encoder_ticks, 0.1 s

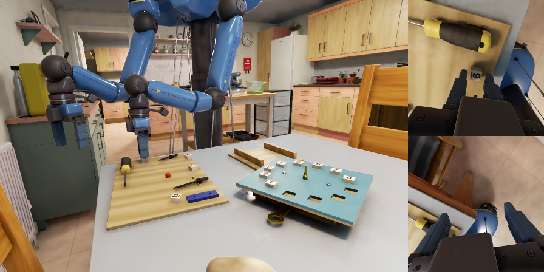R joints -8 28 83 0 -111 7, 590 -149 102, 0 0 -100, 0 -100 0, 94. L joints -30 11 97 0 -108 -13, 447 6 43, 1 -1 -100, -68 -73 0, 31. Torso joints 655. Base. Camera 1005 506 267, -88 -42 -24, -42 91 -5
1962,2370,2988,2047,786,2133,94,1710,2175,3157,2048,819,1896,31,655,0,0,2048

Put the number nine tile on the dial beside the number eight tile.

1962,2370,2989,2047,786,2132,94,1709,2170,3134,2048,848,1891,31,655,0,0,2048
